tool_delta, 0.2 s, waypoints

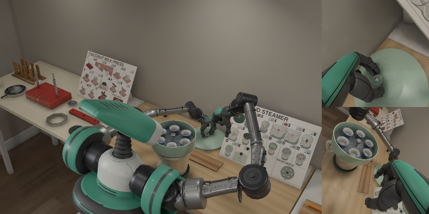R 238 921 1249, 1 100 -1, -61 1 79, 35, tips 15 12 125, 15 81 126, 6 44 74, -10 40 66, -21 39 60. L 234 1200 1599, 1 100 -1, -81 0 -59, 36, tips 15 -21 124, 24 -71 126, 6 -72 125, -10 -40 66, -22 -39 60. Base. Camera 1234, -1 54 84, 100 2 0

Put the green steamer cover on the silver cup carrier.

R500499499499500500501t500500500i500500500m500500499r500500500l500501499 L500500500500499501491t500496500i500506500m500505500r500500499l500500500 B500499500
